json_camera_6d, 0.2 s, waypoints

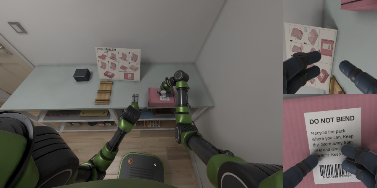R 186 4 862, -1 51 86, 100 3 -1, 32, tips 0 -25 146, 12 24 147, -12 24 146. L -39 36 743, 3 -56 83, -1 83 56, 26, tips 0 22 146, 12 -21 147, -12 -21 146. Base. Head 7 54. Camera 1586, 0 -58 -81
{"right": {"position": [0.186, 0.004, 0.862], "rotation": [0.027, -0.857, 0.514, 1.000, 0.028, -0.007], "gripper": 0.032, "thumb": [0.000, -0.025, 0.146], "index": [0.012, 0.024, 0.147], "middle": [-0.012, 0.024, 0.146]}, "left": {"position": [-0.039, 0.036, 0.743], "rotation": [0.999, 0.026, -0.024, -0.008, 0.825, 0.565], "gripper": 0.026, "thumb": [0.000, 0.022, 0.146], "index": [0.012, -0.021, 0.147], "middle": [-0.012, -0.021, 0.146]}, "base": [0.000, 0.000, 0.000], "head": [0.121, 0.948]}

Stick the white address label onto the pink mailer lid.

{"right": {"position": [0.185, 0.006, 0.860], "rotation": [0.026, -0.857, 0.515, 1.000, 0.029, -0.003], "gripper": 0.033, "thumb": [0.000, -0.025, 0.146], "index": [0.012, 0.024, 0.147], "middle": [-0.012, 0.025, 0.147]}, "left": {"position": [-0.039, 0.037, 0.744], "rotation": [1.000, 0.018, -0.021, -0.003, 0.828, 0.561], "gripper": 0.026, "thumb": [0.000, 0.021, 0.146], "index": [0.012, -0.021, 0.146], "middle": [-0.012, -0.021, 0.146]}, "base": [0.000, -0.001, 0.000], "head": [0.118, 0.948]}
